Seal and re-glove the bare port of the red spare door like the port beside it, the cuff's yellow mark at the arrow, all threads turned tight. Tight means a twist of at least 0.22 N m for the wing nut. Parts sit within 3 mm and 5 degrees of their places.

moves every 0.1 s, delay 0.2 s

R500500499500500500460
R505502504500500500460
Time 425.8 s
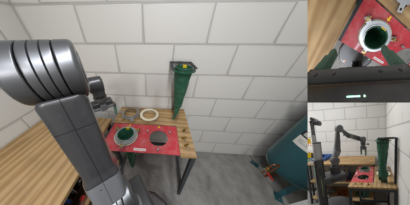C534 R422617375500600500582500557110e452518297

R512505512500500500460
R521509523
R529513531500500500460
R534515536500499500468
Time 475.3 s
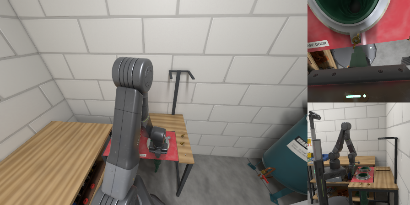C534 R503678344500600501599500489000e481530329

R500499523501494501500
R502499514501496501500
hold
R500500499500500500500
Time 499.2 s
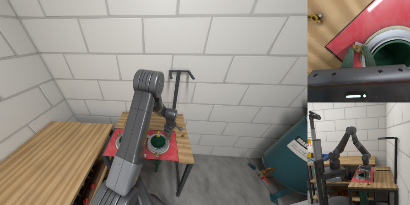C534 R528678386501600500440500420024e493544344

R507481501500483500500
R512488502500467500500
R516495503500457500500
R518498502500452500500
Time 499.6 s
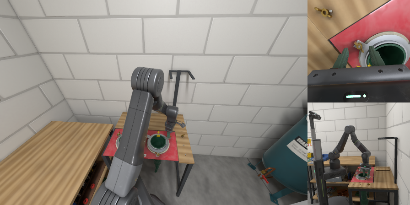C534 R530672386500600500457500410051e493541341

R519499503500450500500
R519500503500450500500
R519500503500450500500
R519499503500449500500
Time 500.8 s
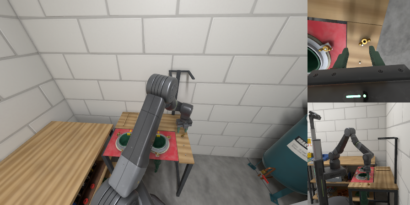C534 R555671390499600500598501522051e506549343

R504512501
hold
hold
hold
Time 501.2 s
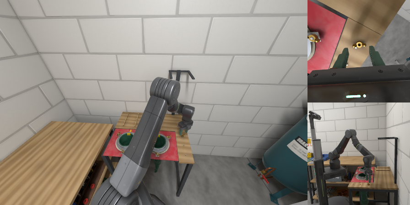C534 R558676391500600500589500546051e509553345

R500505500
R500511500
R500514500
R499512500
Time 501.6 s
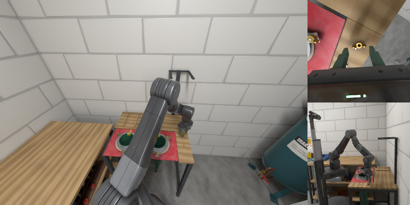C534 R558678391500600500589500546051e509554346

R499507500
hold
hold
R500499499501499500473
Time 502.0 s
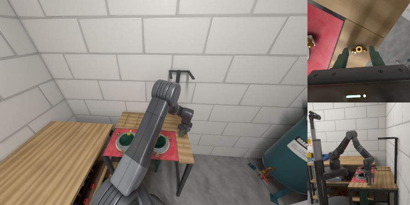C534 R558682391500600500589500545051e511557348

hold
R499499499500500500500
hold
hold
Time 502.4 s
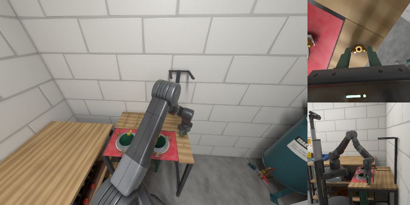C534 R558682391500600500589500546038e511556348

hold
R500490499
R499479499
R493468499
R485464499
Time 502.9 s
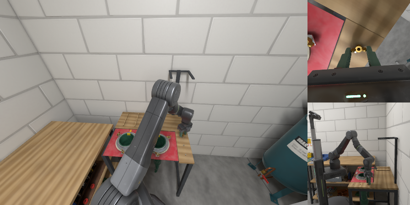C534 R558681391500600500589500546038e510556347

R471473499500496500500
R458488498500492500500
R452497498500491500500
R450499498500492501500
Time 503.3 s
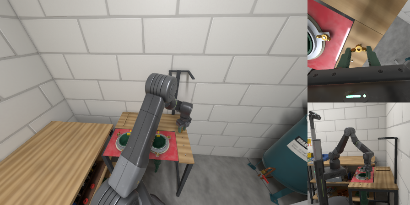C534 R551668391500600500588500548038e503546342

R450500497500493501500
R450500497500493500500
R449500497500492500500
R449500497500492500500
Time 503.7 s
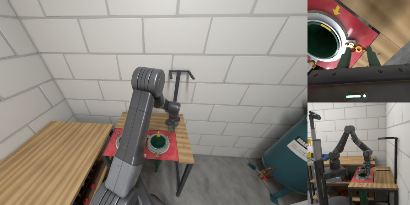C534 R530667390500600500581500559038e491540340

R450500498500492501500
R451500498500493501500
R452499498500493500500
R455500497500493500500
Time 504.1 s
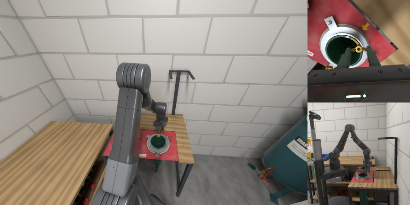C534 R508668389500600500573500568038e479536339

R464500497500494501500
R475499498500496501500
R487499498
hold
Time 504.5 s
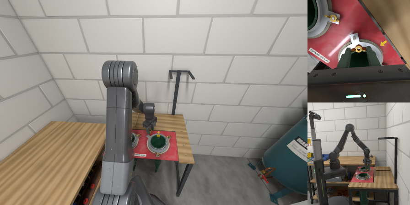C534 R489668389500600500566500575038e469534338

hold
hold
R500508500
R500516500
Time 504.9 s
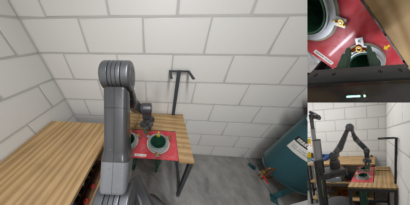C534 R486668388500600500565500576038e467534337

R501516500
R501513499
R500512499
R499511499500504500500
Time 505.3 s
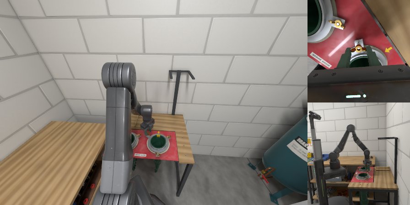C534 R486673389500600500565501576038e468537341

R499506499501522500500
R500501499501542500500
R500500499500551500500
R500500499500552499500
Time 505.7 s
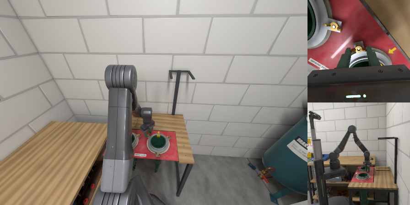C534 R486678389499600500575500566038e468539344

R500500499500553499500
R500500499500553500500
R501500499500553500500
R501500499500549500500
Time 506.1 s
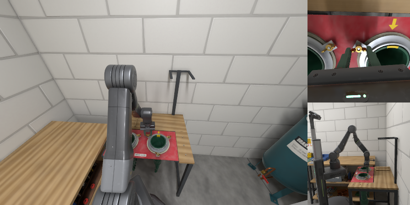C534 R486678389500600500600500494038e468539344

R501500499500530500500
R501500499500511500500
hold
hold
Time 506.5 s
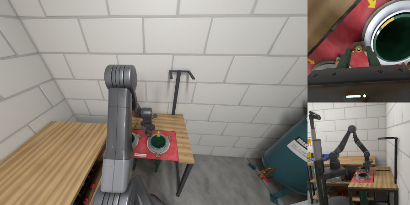C534 R486678389500600500575500434038e468539344

R500499499
hold
hold
hold
R500499499
hold
hold
hold
R500499499500500500511
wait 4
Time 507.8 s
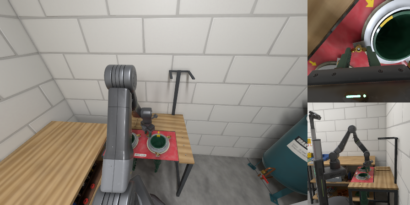C534 R486678389500600500574500433038e468539344

hold
hold
R504499504
R511499512500500499460
R512500512500500500460
